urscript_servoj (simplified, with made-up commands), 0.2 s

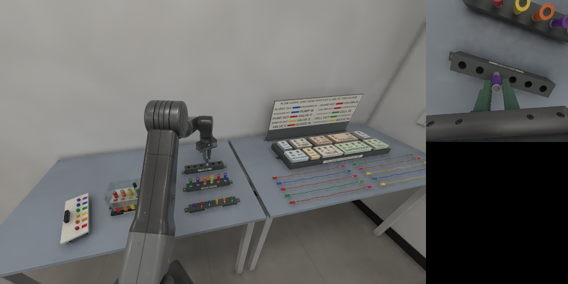R joints 47 56 55 0 69 -39, 457 -517 90, 0 0 -100, 13 99 0, 18. Torso joints 431. Base. Camera -103 -62 691, 62 -55 -56, -67 -74 0
servoj([0.8159, 0.9814, 0.9600, 0.0026, 1.1995, -0.6883])
rq_move(214)
set_torso([0.431])
set_base([0.000, 0.000, 0.0000])

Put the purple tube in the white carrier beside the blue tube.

servoj([0.8160, 0.9828, 0.9573, 0.0026, 1.2021, -0.6883])
rq_move(234)
